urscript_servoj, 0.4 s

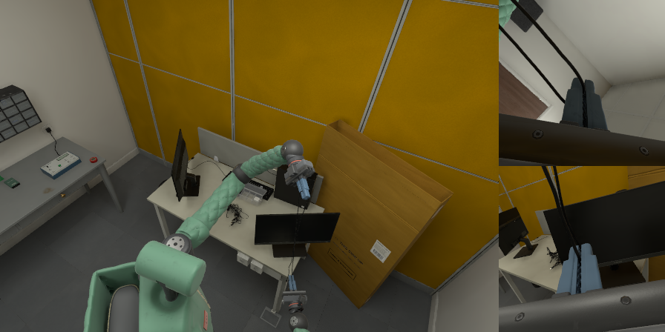R joints 63 43 -89 125 115 5 128, 597 108 402, 20 98 0, 98 -20 0, 2. L joints 90 47 -37 108 -40 63 -75, 577 133 1018, -10 -98 -17, 53 -19 83, 2. Torso joints 827. Camera 199 -455 1793, 20 69 -69, 97 -25 3
servoj([1.1019, 0.7548, -1.5499, 2.1812, 2.0150, 0.0847, 2.2410]) # right
rq_move(250) # right
servoj([1.5788, 0.8224, -0.6466, 1.8916, -0.7035, 1.0908, -1.3042]) # left
rq_move(250) # left
set_torso([0.827])

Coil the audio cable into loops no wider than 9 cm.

servoj([1.1030, 0.7545, -1.5511, 2.1810, 2.0156, 0.0853, 2.2408]) # right
rq_move(255) # right
servoj([1.5754, 0.8273, -0.6488, 1.8949, -0.6956, 1.0694, -1.2706]) # left
rq_move(215) # left
